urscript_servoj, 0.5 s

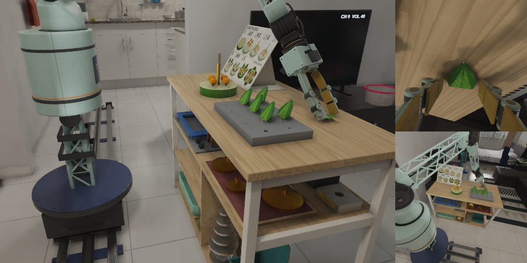R joints 28 66 81 -88 22 120, 916 -611 771, 26 -56 -79, 91 41 1, 73. Torso joints 165. Camera 218 -1436 1119, 25 88 -40, 96 -27 0
servoj([0.4866, 1.1603, 1.4152, -1.5428, 0.3813, 2.0923])
rq_move(149)
set_torso([0.165])

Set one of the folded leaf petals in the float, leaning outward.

servoj([0.4878, 1.1593, 1.4183, -1.5613, 0.3753, 2.1030])
rq_move(182)
